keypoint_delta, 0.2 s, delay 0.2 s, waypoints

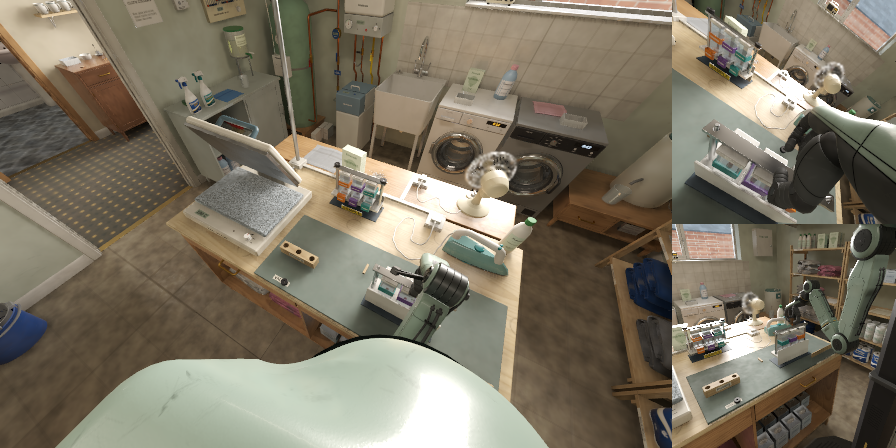R 251 684 323, -7 100 -1, 50 4 87, 17, tips 22 30 129, 23 81 131, 8 52 81, -13 45 78. Base. Camera 944, 0 78 63, 100 0 0

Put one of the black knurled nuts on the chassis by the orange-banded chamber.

R499496501499500493505500503t500496500i500504500m500501508r500503501 B500500500
